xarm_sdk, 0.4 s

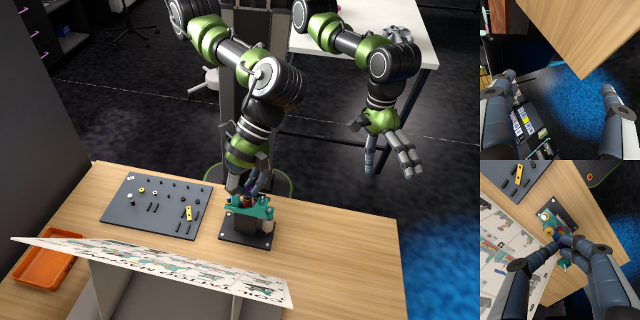R 546 104 1022, -4 4 -100, -79 62 6, 0, tips 0 -10 145, 12 9 146, -12 6 145. L 413 404 1008, 61 33 -72, -63 -34 -69, 126, tips 0 75 145, 12 -74 147, -12 -74 147. Base. Camera 952 165 1533, -68 -13 -72, -20 98 1
right.set_servo_cartesian([546.2, 103.6, 1022.0, 176.7, 0.4, -128.1])
right.set_gripper_position(0)
right.move_thumb(0.0, -9.7, 144.8)
right.move_index(11.5, 9.0, 145.9)
right.move_middle(-11.5, 5.8, 145.2)
left.set_servo_cartesian([413.5, 403.9, 1008.2, -136.0, 0.1, -61.4])
left.set_gripper_position(850)
left.move_thumb(0.0, 75.2, 145.4)
left.move_index(11.5, -74.0, 146.6)
left.move_middle(-11.5, -74.0, 146.5)
base.move(0.0, 0.0, 0.0)

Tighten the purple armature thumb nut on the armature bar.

right.set_servo_cartesian([544.3, 103.3, 1023.7, 177.1, 0.0, -150.6])
right.set_gripper_position(27)
right.move_thumb(0.0, -12.6, 144.9)
right.move_index(11.5, 11.7, 146.0)
right.move_middle(-11.5, 8.5, 145.2)
left.set_servo_cartesian([412.8, 404.0, 1008.5, -136.0, 0.2, -61.4])
left.move_index(11.5, -74.1, 146.5)
left.move_middle(-11.5, -74.1, 146.5)
base.move(-0.1, -0.1, 0.0)
